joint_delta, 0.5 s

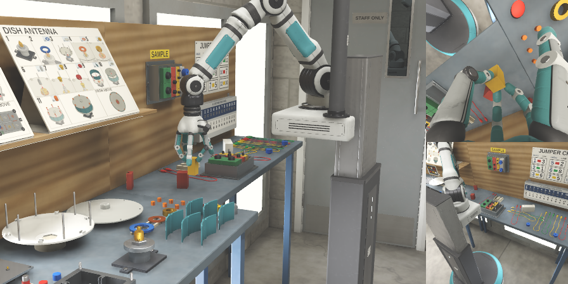R joints -50 31 109 1 39 43, 386 391 137, 0 1 -100, 99 12 0, 30, tips 0 -23 147, 100 -32 139, 13 19 146, -13 18 147, -100 -33 139. Torso joints 778. Base. Camera -515 1938 540, 46 -87 -19, -88 -47 0

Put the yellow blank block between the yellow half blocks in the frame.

R574413613493477436485t500505498i498501501m498496498r502496498l502501501 B500500500
